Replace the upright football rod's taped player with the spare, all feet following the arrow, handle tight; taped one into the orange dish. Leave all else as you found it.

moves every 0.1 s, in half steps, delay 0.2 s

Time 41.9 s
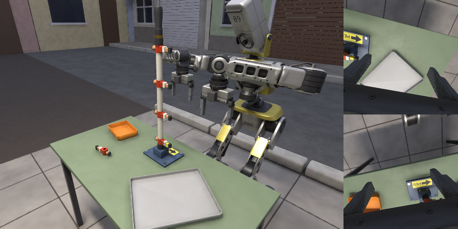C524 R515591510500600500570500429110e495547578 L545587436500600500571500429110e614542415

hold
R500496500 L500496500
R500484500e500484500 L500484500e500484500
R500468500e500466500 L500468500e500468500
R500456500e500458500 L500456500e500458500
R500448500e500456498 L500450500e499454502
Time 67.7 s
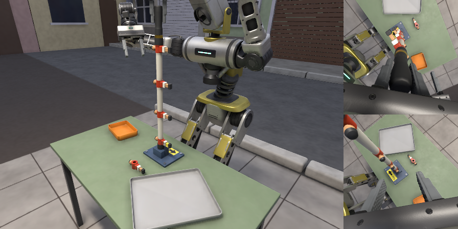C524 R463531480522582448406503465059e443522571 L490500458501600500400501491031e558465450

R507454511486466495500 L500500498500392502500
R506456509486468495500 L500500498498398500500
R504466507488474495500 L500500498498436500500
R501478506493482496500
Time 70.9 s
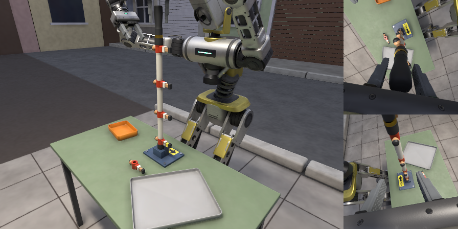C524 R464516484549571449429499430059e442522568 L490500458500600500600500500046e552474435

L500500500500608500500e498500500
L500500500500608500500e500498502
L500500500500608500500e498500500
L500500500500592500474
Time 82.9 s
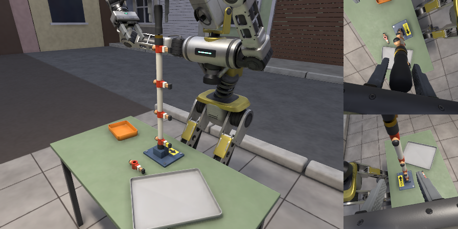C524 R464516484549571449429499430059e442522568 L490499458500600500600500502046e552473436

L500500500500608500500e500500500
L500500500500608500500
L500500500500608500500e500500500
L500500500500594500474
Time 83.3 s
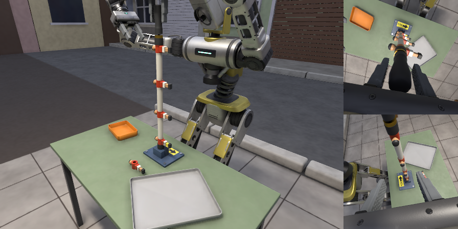C524 R464516484549571449429499430059e442522568 L490499458500600500569500428046e552474436

L500500500498518500500
L500500500500434500500e509488512
L500500500500398500500
L500498500500392500500
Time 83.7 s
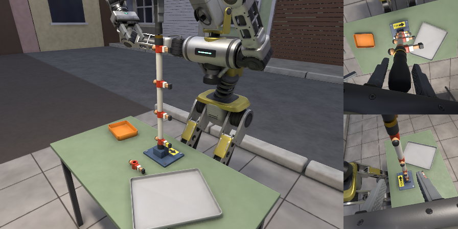C524 R464516484549571449429499430059e442522568 L490499458500600500541500409046e551474436

L500500500500390500500e513482519
L501500498500390500500
L501500498500392500500
L501500498500392500500e511484526
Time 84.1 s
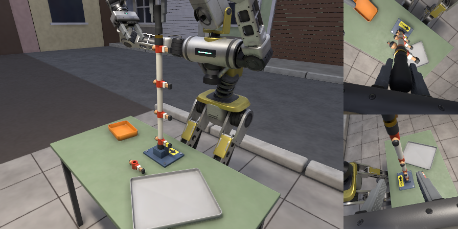C524 R464516484549571449429499430059e442522568 L490499458500600500595500468031e554470440

L501500498500390500500
L501500498500390500500
L501500498500392500500
L501500498500392500500
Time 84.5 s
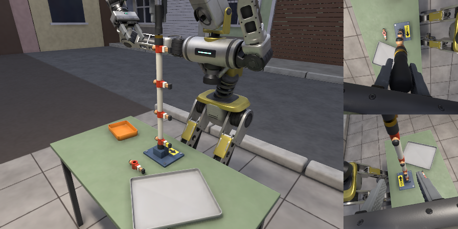C524 R464516484549571449429499430059e442522568 L490499458500600500588500548031e557467445

L501500498500390500500
L501500498500390500500e500498508
L501500498500392500500e497500497
L501500498500392500500e498500499
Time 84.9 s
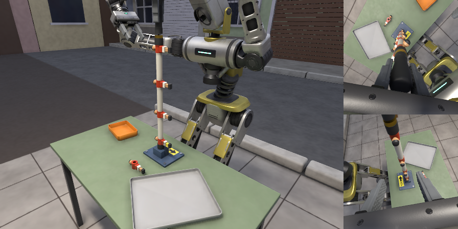C524 R464516484549571449429499430059e442522568 L490499458500600500524500597031e558465449

L501500498500390500500e498500500
L501498498500390500500e498500499
L501498498500392500500e500500498
L501498498500392500500e500500500
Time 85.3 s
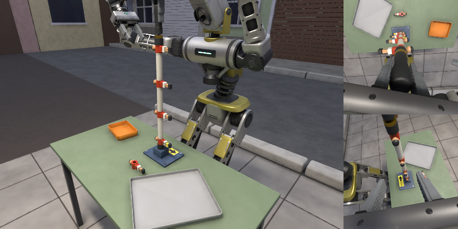C524 R464516484549571449429499430059e442522568 L490499458500600500454500589031e558465449

L501498498500390500500e500500500
L501498498500390500500e500498502
L501498498500390500500e500498502
L501498498500390500500e500500502
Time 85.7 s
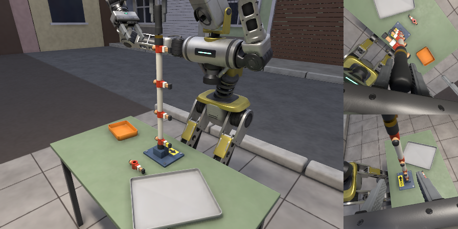C524 R464516484549571449429499430059e442522568 L490499458500600500401500516031e558465449

L501498498500392500500e500500498
L501498498500392500500
L501498498500390500500
L501498498500398500500
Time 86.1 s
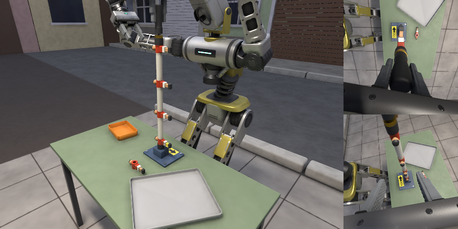C524 R464516484549571449429499430059e442522568 L490499458500600500422500438031e558465450

L501498498500438500500
L501498498500478500500
hold
hold
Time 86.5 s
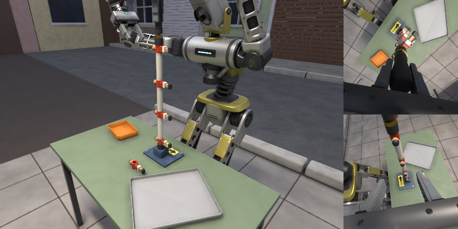C524 R464516484549571449429499430059e442522568 L490499458500600500469500405031e559464454

L501500498500544500515
L501500498500586500500
L501500498500600500500
L500500500500600500500
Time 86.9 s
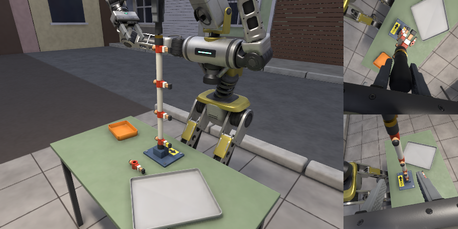C524 R464516484549571449429499430059e442522568 L490499458500600500450500413046e559464453

L499500502500600500500
L500500500500600500500
L500500500500600500500e493510481
L500500500500600500500
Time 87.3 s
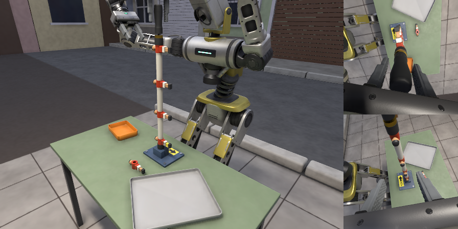C524 R464516484549571449429499430059e442522568 L490499458500600500404500472046e557466446

L500500500500600500500
L500500500500602500500
L500500500500602500500
L500500500500600500500
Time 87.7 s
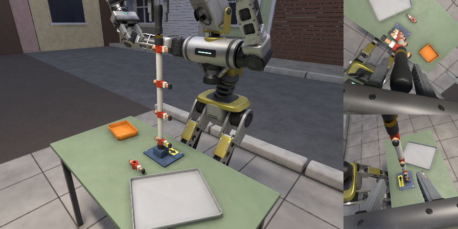C524 R464516484549571449429499430059e442522568 L490499458500600500411500546046e555469442

L500500500500600500500e491512488
L500500500500600500500
L500500500500600500500e491510490
L500500500500600500500e497502497
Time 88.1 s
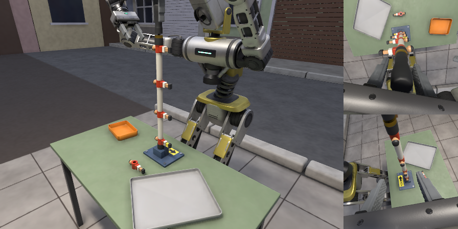C524 R464516484549571449429499430059e442522568 L490499458500600500469500595046e553472438

L500500500500600500500
L500500500500600500500e500500500
L500500498500600500500e503496505
L500500500500586500474e503496503
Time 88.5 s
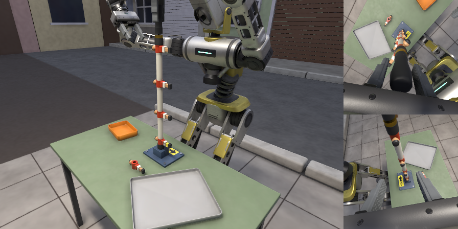C524 R464516484549571449429499430059e442522568 L490499458500600500543500590046e551474436

L500500502500516500500
L500500500500440500500
L500500500500404500500
L500500500500398500500
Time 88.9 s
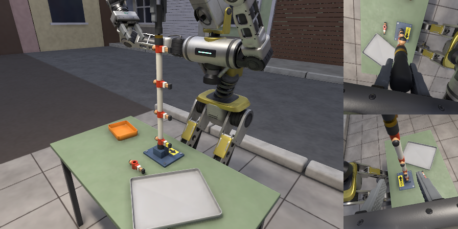C524 R464516484549571449429499430059e442521568 L490498458500600500570500572031e552473437

L498500499500398500500e512484522
L498500499500398500500
L498500499500398500500
L498500499500400500500
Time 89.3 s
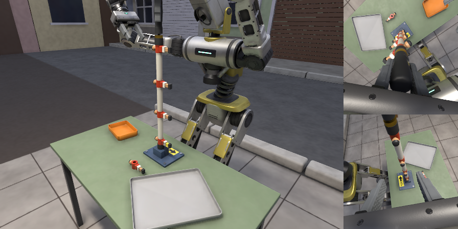C524 R465516484549571449429499430059e442522568 L490498458500600500500500600030e555470440

L499500496500400500500e511486526
L499500496500398500500
L499500496500398500500
L499500496500398500500
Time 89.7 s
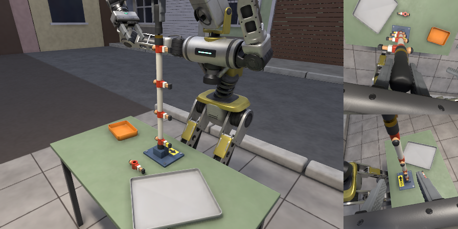C524 R464516484549571449429499430059e442522568 L490498458500600500431500572030e557467445

L499500496500398500500e503496512
L501500496500398500500e500500500
L501500496500398500500
L501500496500398500500e500498502
